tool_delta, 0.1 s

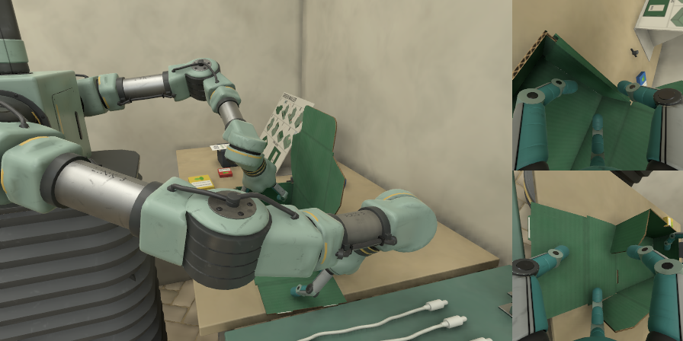R 81 404 545, -55 68 47, 31 -36 88, 93, tips 0 -55 147, 48 28 147, -46 26 147. L 22 367 841, 22 72 66, 10 -69 72, 66, tips 0 41 143, 35 -21 143, -35 -20 143. Base. Camera 441, -1 34 94, 100 3 0

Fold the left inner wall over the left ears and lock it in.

R492497503502499499517t500493500i501500500m483506499 L499500500500500500500i500500500m500501500 B500500500
